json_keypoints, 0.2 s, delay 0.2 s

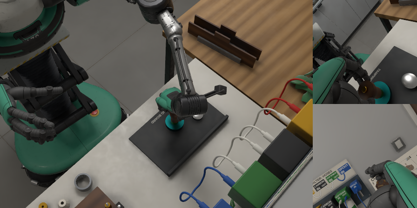R 511 -100 413, 63 77 -12, 76 -57 33, 96, tips 15 -12 123, 21 106 124, 4 106 125, -13 107 122, -28 104 102. L 562 215 91, 7 -1 -100, 98 -19 7, 30, tips 15 -24 124, 23 -69 125, 6 -69 125, -10 -43 56, -22 -42 51. Base. Camera 946 -171 1128, -37 30 -88, 63 78 0
{"right": {"points": [435.5, -192.5, 427.0, 466.9, -67.2, 393.9, 554.6, -132.8, 432.2], "thumb": [14.9, -12.0, 123.1], "index": [21.1, 105.6, 124.2], "middle": [3.9, 106.3, 125.3], "ring": [-12.5, 106.7, 121.6], "little": [-28.1, 104.4, 102.2]}, "left": {"points": [554.0, 216.7, 210.9, 586.9, 210.4, 92.9, 537.7, 220.2, 89.4], "thumb": [14.9, -24.0, 123.8], "index": [23.4, -69.2, 125.1], "middle": [6.3, -69.5, 124.6], "ring": [-10.0, -42.9, 55.9], "little": [-21.9, -41.8, 50.7]}, "base": [0.0, 0.0, 0.000]}

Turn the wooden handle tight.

{"right": {"points": [436.5, -192.0, 426.6, 467.9, -66.8, 393.4, 555.6, -132.4, 431.7]}, "left": {"points": [553.5, 215.9, 208.5, 579.2, 211.1, 89.9, 543.4, 218.5, 87.5], "thumb": [14.9, -29.0, 122.8], "index": [23.4, -67.2, 124.2], "middle": [6.3, -67.5, 123.6], "ring": [-10.3, -42.3, 56.2], "little": [-21.1, -41.0, 51.4]}, "base": [0.0, -0.1, 0.000]}
